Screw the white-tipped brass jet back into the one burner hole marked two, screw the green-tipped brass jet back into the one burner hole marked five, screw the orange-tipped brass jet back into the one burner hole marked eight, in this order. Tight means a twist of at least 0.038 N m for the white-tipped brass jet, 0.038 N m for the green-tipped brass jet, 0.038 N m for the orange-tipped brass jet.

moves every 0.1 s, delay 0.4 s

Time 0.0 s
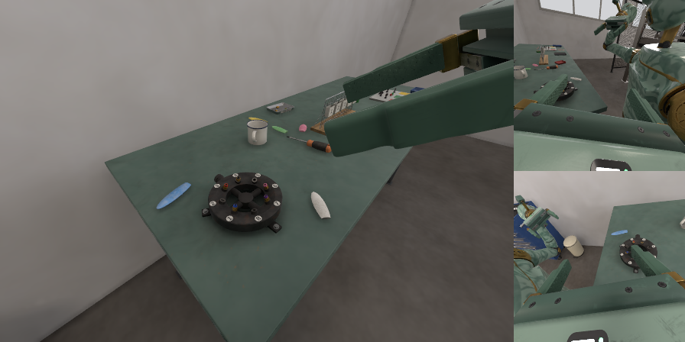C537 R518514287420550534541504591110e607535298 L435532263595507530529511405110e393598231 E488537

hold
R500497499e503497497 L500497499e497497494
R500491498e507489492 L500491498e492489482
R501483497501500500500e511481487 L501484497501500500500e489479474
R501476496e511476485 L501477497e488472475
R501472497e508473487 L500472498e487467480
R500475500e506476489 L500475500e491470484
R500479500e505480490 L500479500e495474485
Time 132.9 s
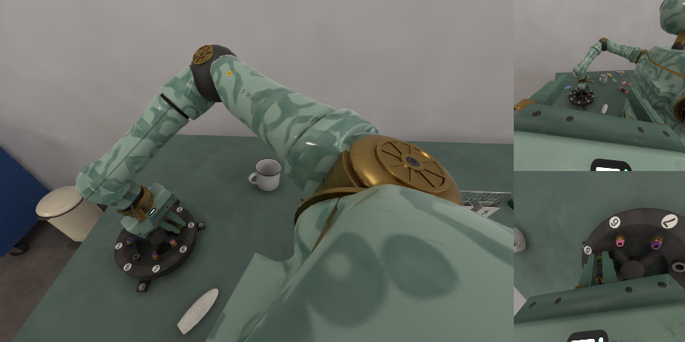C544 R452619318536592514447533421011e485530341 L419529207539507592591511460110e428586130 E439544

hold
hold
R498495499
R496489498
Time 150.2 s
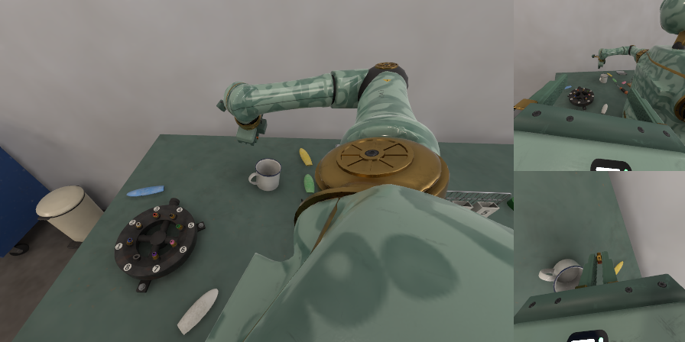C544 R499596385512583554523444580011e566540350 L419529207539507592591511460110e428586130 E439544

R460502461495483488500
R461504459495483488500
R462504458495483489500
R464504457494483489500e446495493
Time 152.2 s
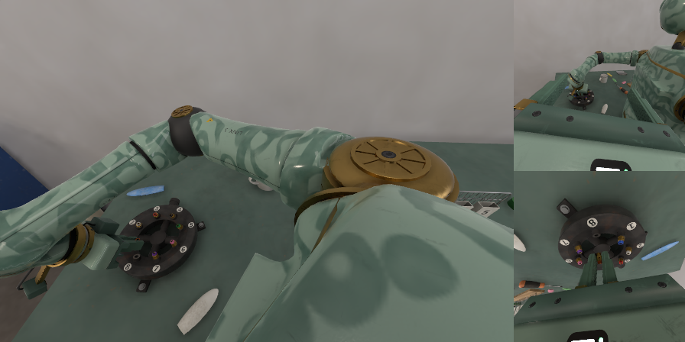C544 R432612302521587544410500543011e472551328 L419529207539507592591511460110e428586130 E439544

hold
hold
R498501498
R495503496500499501500
R496505496
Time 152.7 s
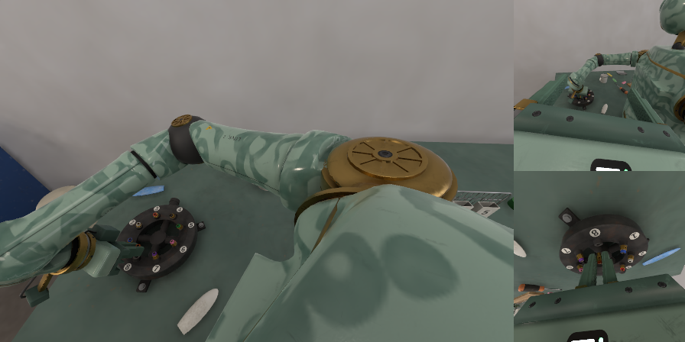C544 R431615300520588544409500542011e472555327 L419529207539507592591511460110e428586130 E439544

R499505497
R500504499
R500503499
R500502499
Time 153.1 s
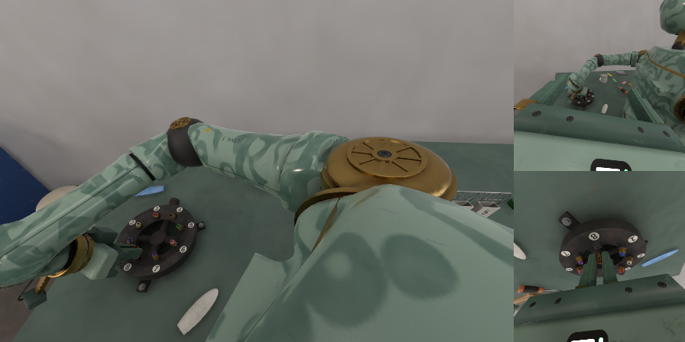C544 R430616299520588544409499542011e471556326 L419529207539507592591511460110e428586130 E439544

R500502499500502500500
R500501499499507497500
R500500499497514495500
R500500499497517495500
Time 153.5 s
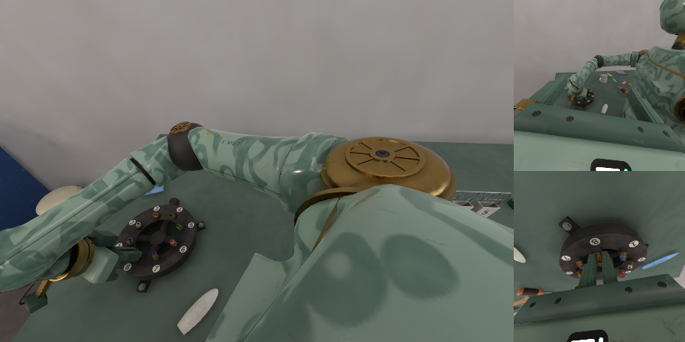C544 R430618299519588544409499542011e471557325 L419529207539507592591511460110e428586130 E439544

R500500499497517495500
R500500499497517494500
R499500499497516495500
R499500499498510497500
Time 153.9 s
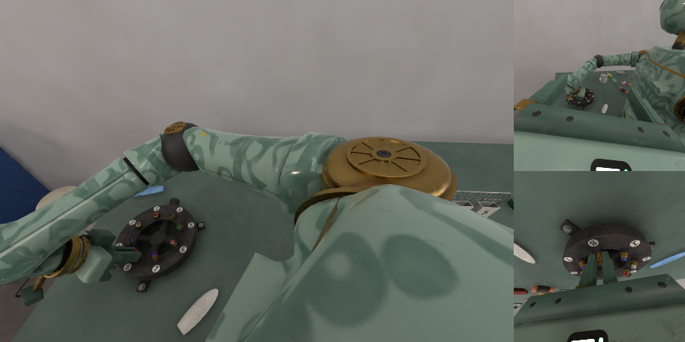C544 R430618299530587538416505554011e469556323 L419529207539507592591511460110e428586130 E439544

hold
hold
R500498499
R500497500
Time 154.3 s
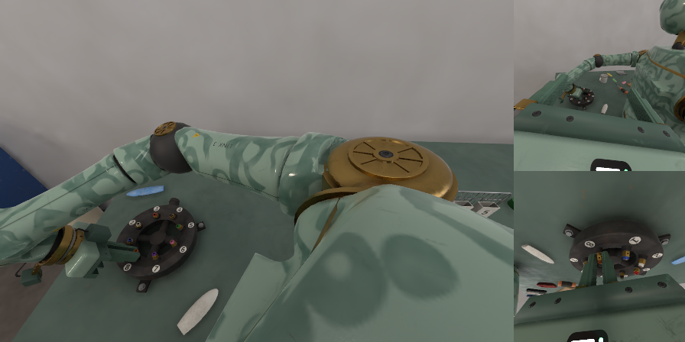C544 R430618299545585526432514572011e467554320 L419529207539507592591511460110e428586130 E439544

hold
hold
hold
R500499499500501500514
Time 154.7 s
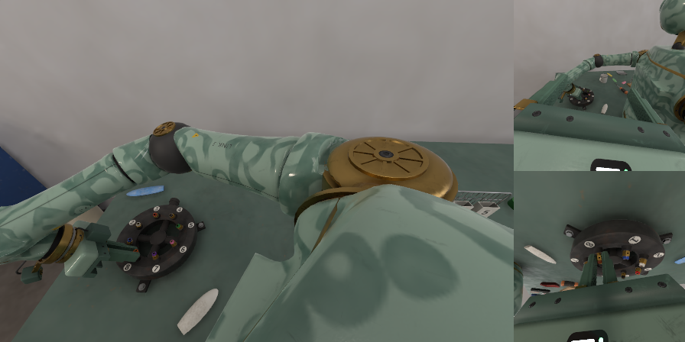C544 R430618299545585526432514572011e467554320 L419529207539507592591511460110e428586130 E439544

hold
R500499499500500500500
hold
R500500500499500501500
R501500500494501507500
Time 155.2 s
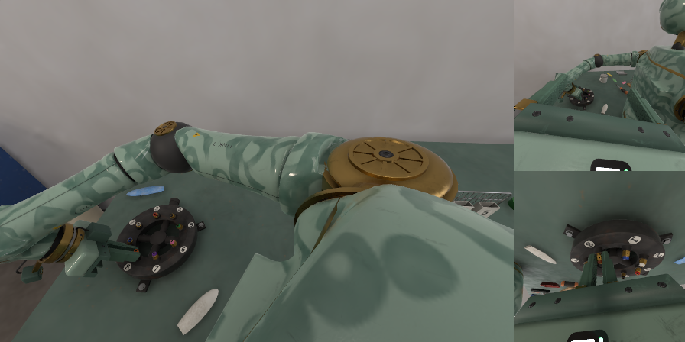C544 R430618299545586525433514573020e467554320 L419529207539507592591511460110e428586130 E439544

R501500501488503513500
R501500502484508516500
R501501501484512515500
R500500500484517514500
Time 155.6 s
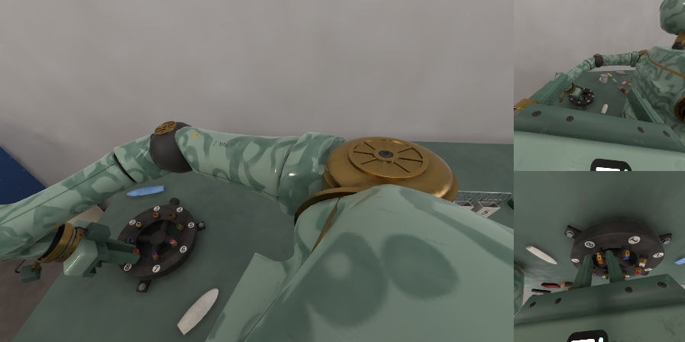C544 R430618299544587524433514573025e467554320 L419529207539507592591511460110e428586130 E439544

R500500500484521513500
R500500501485524513500
R500500501486524514500e540522517
R500500500488524515500
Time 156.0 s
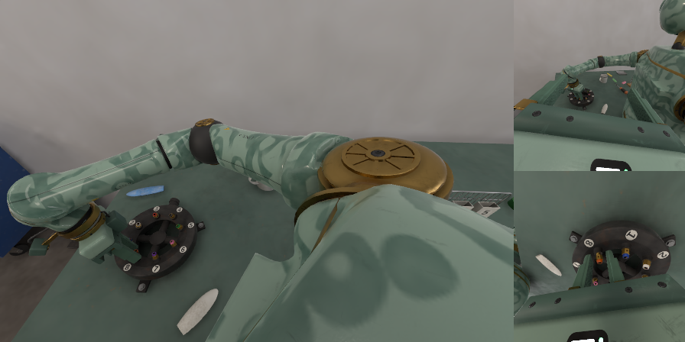C544 R430618299525597498439517578025e479560333 L419529207539507592591511460110e428586130 E439544

R500501500490523514500
R500500500494515508500
hold
hold
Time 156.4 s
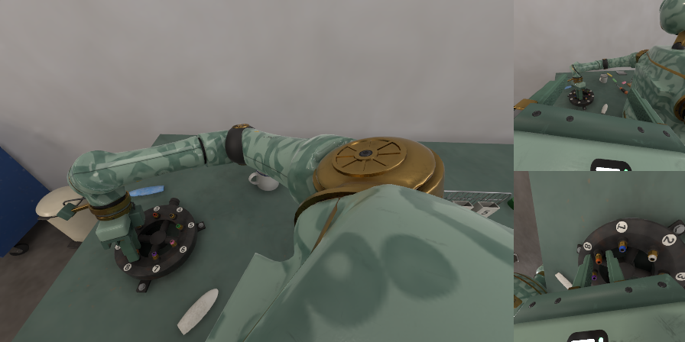C544 R430619299499596473464525590025e495569342 L419529207539507592591511460110e428586130 E439544

hold
R501501499500500501493
R502502498500500501483
hold
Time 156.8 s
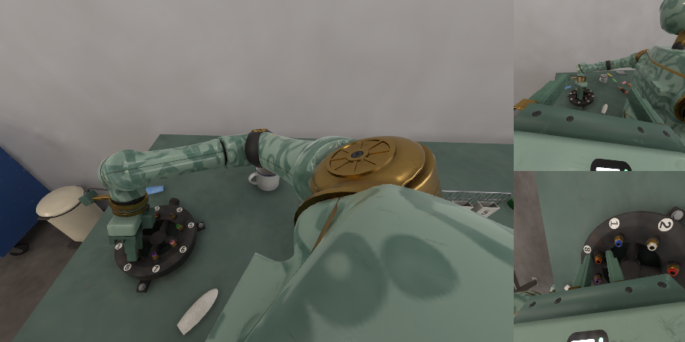C544 R430619298484593467478529593025e505573345 L419529207539507592591511460110e428586130 E439544

R501502499499503498500
R501502499496521492500
R501502499493541485497
R501502499491550481500
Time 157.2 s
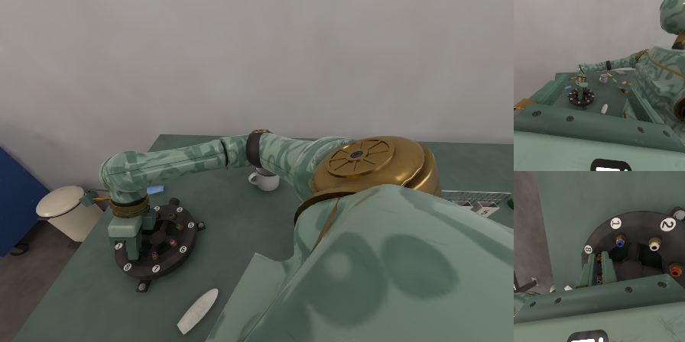C544 R430619298483593467478529593010e506574345 L419529207539507592591511460110e428586130 E439544

R501501499490552480500
R501501498490552480500
R501501498490552480500
R501501498490552480500
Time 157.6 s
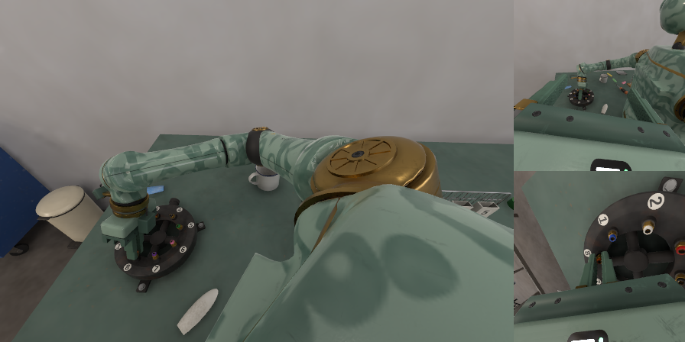C544 R430619298483593467520536591010e506573345 L419529207539507592591511460110e428586130 E439544

R500501498490552481500
R500500497490552481500
R500500497490553480500
R499500497490553480500
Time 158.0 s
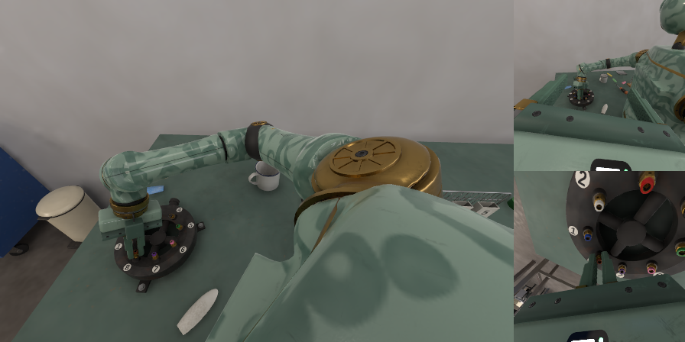C544 R430619298484593467585530543010e505570346 L419529207539507592591511460110e428586130 E439544

R499500497490552481500
R498500497490552482500
R498500497490552481500
R498500498489552481500
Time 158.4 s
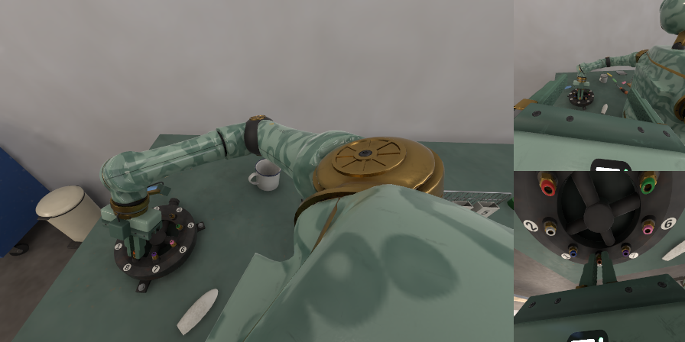C544 R430619298484593468594505467010e505566348 L419529207539507592591511460110e428586130 E439544

R497500498490553481500
R497500498490553481500
R497500498490553482500
R497500499490553482500
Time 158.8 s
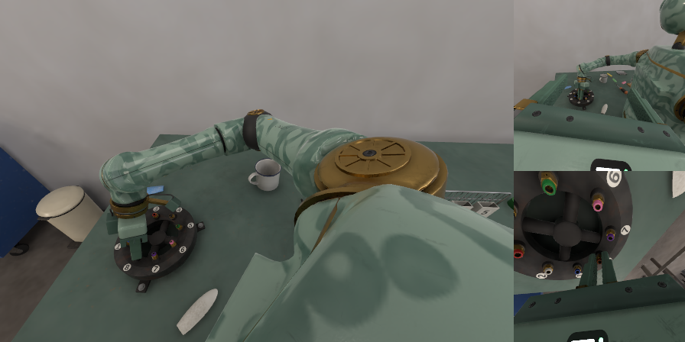C544 R430619298485593468542477413010e504563348 L419529207539507592591511460110e428586130 E439544

R497500499490552481500
R497500499490552481500
R497501499491553482500
R497501499491553482500
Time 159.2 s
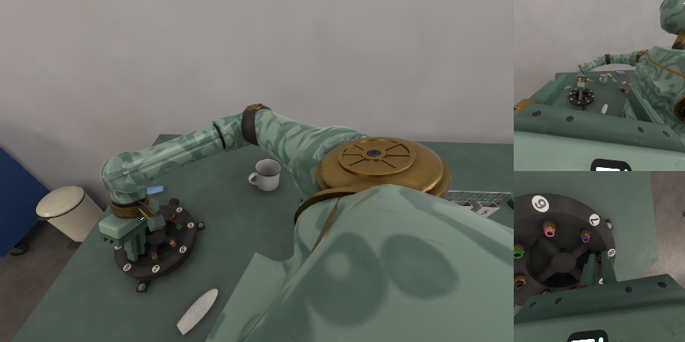C544 R430619298484593467462464415010e503560349 L419529207539507592591511460110e428586130 E439544

R498501500490553481500
R498501500490553481500
R498501500491549483512
R498501500494531489500
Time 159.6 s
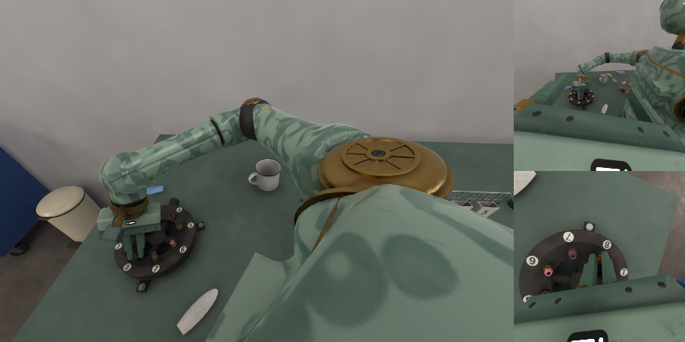C544 R430619298484593467407475473010e502557350 L419529207539507592591511460110e428586130 E439544

hold
R501499499500502500500
R501499499
hold
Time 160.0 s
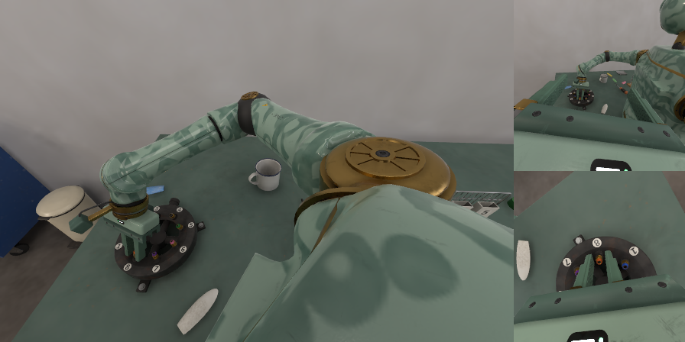C544 R430620298484593467410500544022e502554350 L419529207539507592591511460110e428586130 E439544

hold
hold
hold
R501500500504479507500
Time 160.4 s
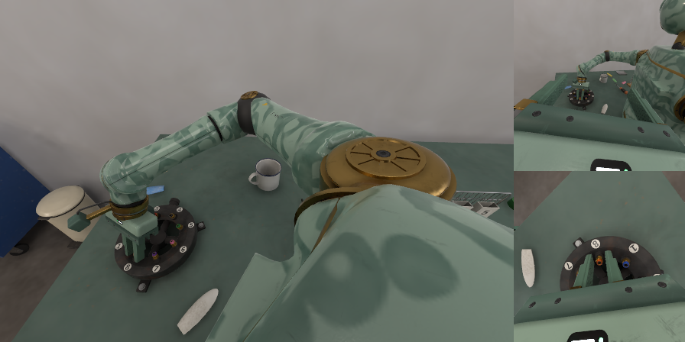C544 R430620298484593467412502548022e501554350 L419529207539507592591511460110e428586130 E439544

R501500500508458515500
R501500500509450518500
R501499500509450518500
R500499501509450519500
R501500501509450519500
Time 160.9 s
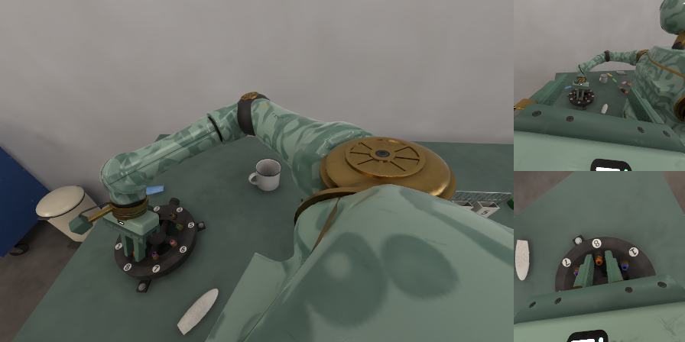C544 R430620298484593467404494528022e502554350 L419529207539507592591511460110e428586130 E439544

R501500500509450519500
R500500500509450518500
R500500500510450518500
R501500500510450519500
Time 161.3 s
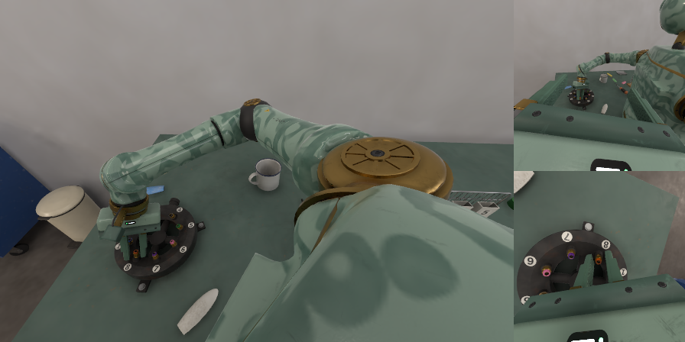C544 R430620298484593467416469455022e503558350 L419529207539507592591511460110e428586130 E439544

R501499500509450519500
R501500500509450518500
R500500500509450518500
R500500500509450518500
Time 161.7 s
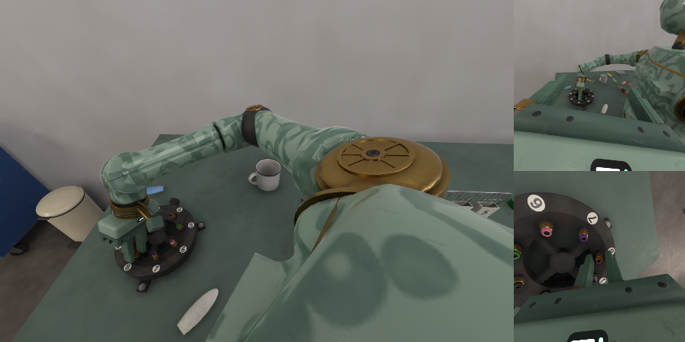C544 R430620298484593467479464409022e504561349 L419529207539507592591511460110e428586130 E439544

R501500500509450519500
R501500500510450519500
R500499500510450519500
R500500499509450518500
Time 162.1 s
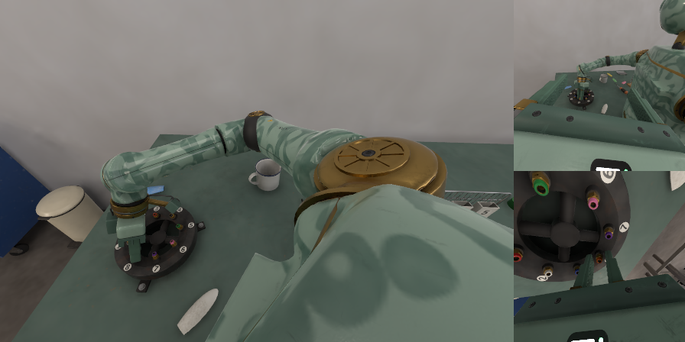C544 R430620298484593467555480419022e504564348 L419529207539507592591511460110e428586130 E439544

R500500500509450518500
R500500500509450519500
R500499500509450519500
R501500500510450519500
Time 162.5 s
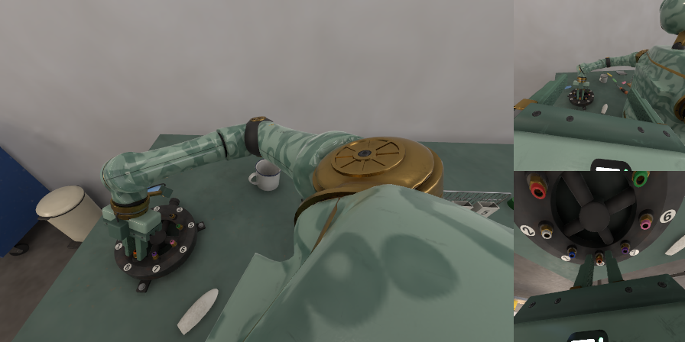C544 R430619298484593467597509478022e505567348 L419529207539507592591511460110e428586130 E439544

R500500500510450519500
R500499500509450518500
R500500500509450518500
R500500499508453517500
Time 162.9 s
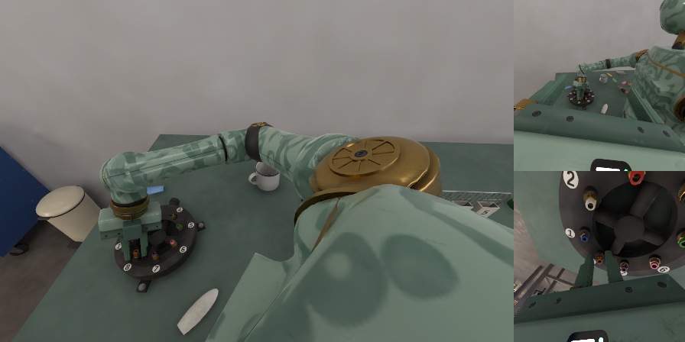C544 R430620298484593467580532551022e505570346 L419529207539507592591511460110e428586130 E439544

R501500499505470511500
hold
hold
R500499500500500500487
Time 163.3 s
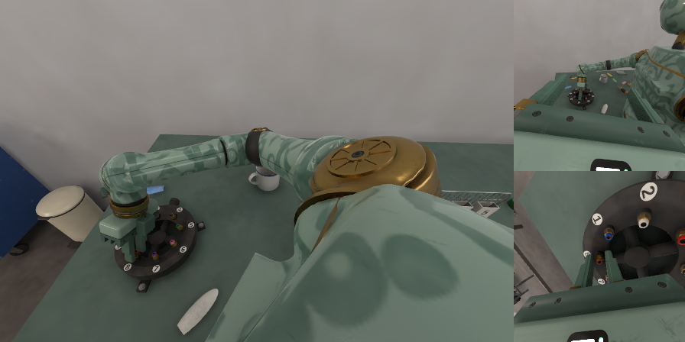C544 R430620298484593467514535593022e506573345 L419529207539507592591511460110e428586130 E439544

hold
R500499500500500500496
hold
hold
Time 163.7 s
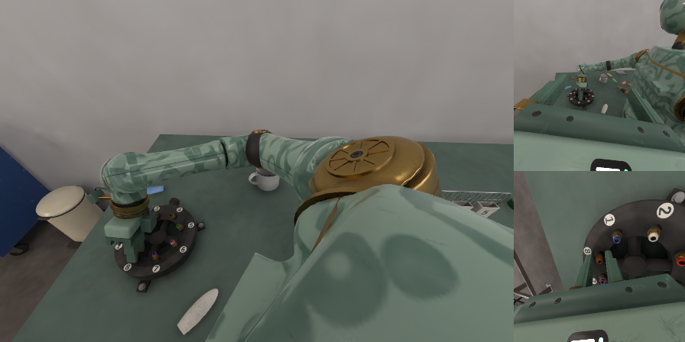C544 R430620298484593467495533594016e506574345 L419529207539507592591511460110e428586130 E439544

hold
R500500500496521493500
R500500500493542485500
R500499500491550482500
R500499500491550482500
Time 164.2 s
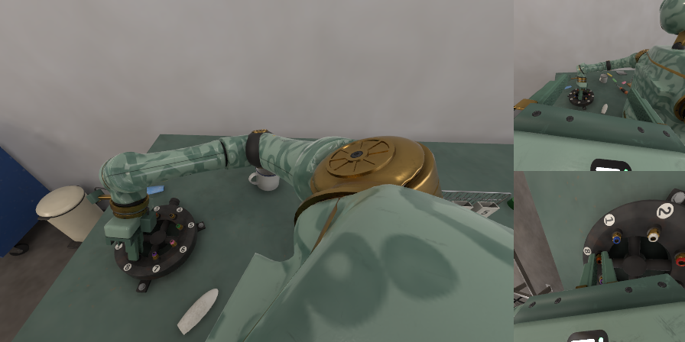C544 R430620298484593467495533594010e506574345 L419529207539507592591511460110e428586130 E439544

R500499500491550482500
R500499499491550481500
R500499499491550481500
R500499499491550482500
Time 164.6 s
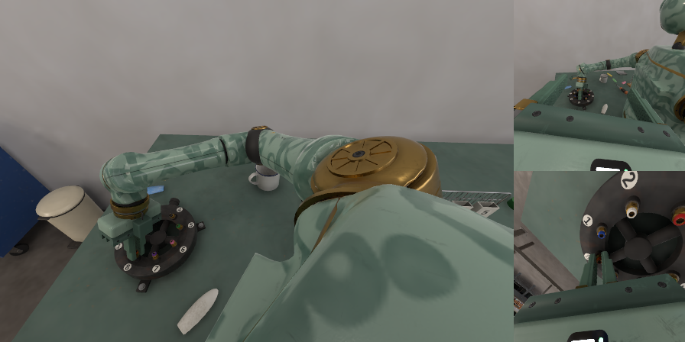C544 R430620298484593467553537576010e506572346 L419529207539507592591511460110e428586130 E439544

R500499499491551482500
R500499499490551482500
R500499500490550482500
R500499500491550482500
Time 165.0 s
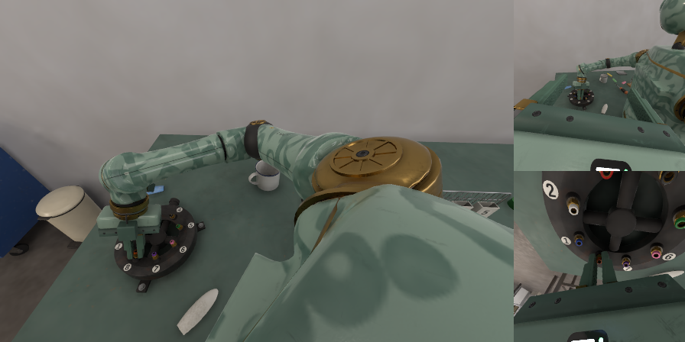C544 R430620298484593467597521513010e505569347 L419529207539507592591511460110e428586130 E439544

R500499500491550482500
R500499499490550482500
R500499499490550482500
R500499500491550481500
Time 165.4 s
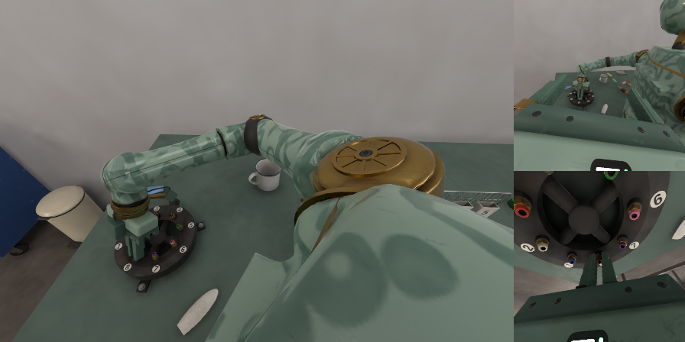C544 R430620298484593467581493442010e505566348 L419529207539507592591511460110e428586130 E439544

R500499500491550481500
R500499500490551482500
R500499500490551482500
R500499500491550482500
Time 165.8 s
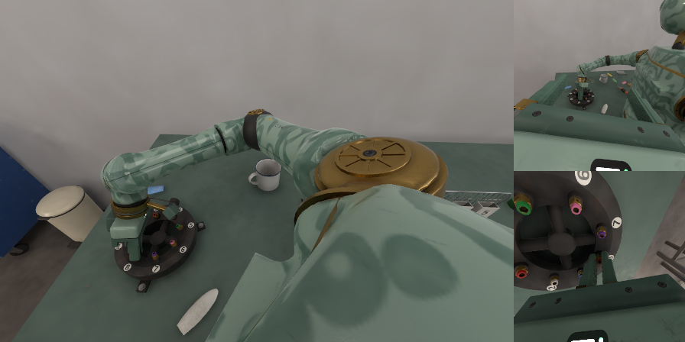C544 R430620298484593467516469406010e504563349 L419529207539507592591511460110e428586130 E439544

R500499500491550482500
R500499500490550482500
R500499500490550482500
R500499500491550482500
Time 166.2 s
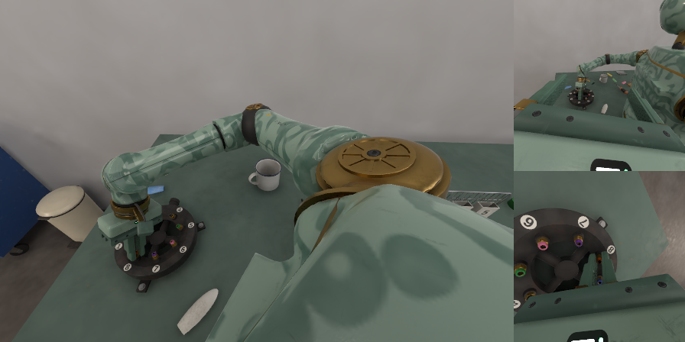C544 R430620298484593467440464428010e504560349 L419529207539507592591511460110e428586130 E439544

R500499500491550481500
R501499500491547483512
R501499500494530490500
R501499500498511496500
